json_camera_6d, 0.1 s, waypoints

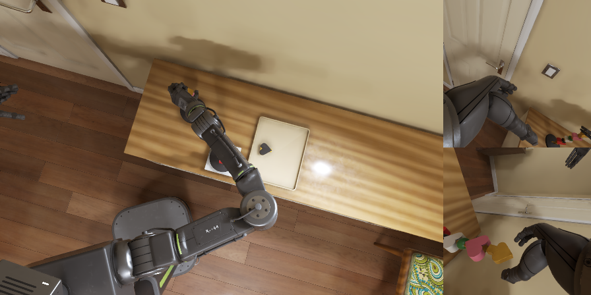R -120 -194 1086, 12 -66 74, -97 -25 -6, 56, tips 13 5 104, 20 74 105, 5 73 105, -8 34 55, -18 33 49. L -559 -125 885, 81 -17 56, 40 86 -31, 81, tips 13 10 103, 18 -89 104, 3 -89 105, -11 -90 102, -24 -88 86. Base. Camera 1357, 1 -12 -99
{"right": {"position": [-0.120, -0.194, 1.086], "rotation": [-0.220, 0.714, 0.665, -0.968, -0.245, -0.057], "gripper": 0.056, "thumb": [0.013, 0.005, 0.104], "index": [0.020, 0.074, 0.105], "middle": [0.005, 0.073, 0.105], "ring": [-0.008, 0.034, 0.055], "little": [-0.018, 0.033, 0.049]}, "left": {"position": [-0.559, -0.125, 0.885], "rotation": [0.432, -0.475, -0.767, 0.400, 0.863, -0.310], "gripper": 0.081, "thumb": [0.013, 0.010, 0.103], "index": [0.018, -0.089, 0.104], "middle": [0.003, -0.089, 0.105], "ring": [-0.011, -0.090, 0.102], "little": [-0.024, -0.088, 0.086]}, "base": [0.000, 0.000, 0.000]}

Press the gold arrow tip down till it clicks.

{"right": {"position": [-0.118, -0.195, 1.082], "rotation": [-0.351, 0.724, 0.593, -0.934, -0.312, -0.171], "gripper": 0.047, "thumb": [0.013, 0.011, 0.104], "index": [0.020, 0.067, 0.105], "middle": [0.005, 0.067, 0.105], "ring": [-0.009, 0.033, 0.056], "little": [-0.018, 0.032, 0.050]}, "left": {"position": [-0.559, -0.125, 0.885], "rotation": [0.431, -0.474, -0.768, 0.400, 0.863, -0.309], "gripper": 0.081, "thumb": [0.013, 0.010, 0.103], "index": [0.018, -0.089, 0.104], "middle": [0.003, -0.089, 0.105], "ring": [-0.011, -0.090, 0.102], "little": [-0.024, -0.088, 0.086]}, "base": [0.000, 0.000, 0.000]}
